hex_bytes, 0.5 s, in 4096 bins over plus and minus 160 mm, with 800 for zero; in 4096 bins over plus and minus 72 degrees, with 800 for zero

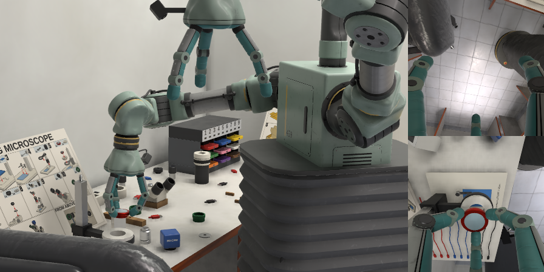R -189 496 1473, -7 99 -8, 51 -3 -86, 40, tips 0 -30 146, 23 13 146, -24 14 145. L 17 133 994, 1 100 0, -25 0 97, 142, tips 0 82 147, 71 -41 147, -71 -41 147. Base. Camera 638, 0 21 98, 100 -2 0

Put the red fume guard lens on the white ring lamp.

7B0854868800800800D248008008008008008007F87EF7FD800800800800800800000800800800800800800800800800800800800
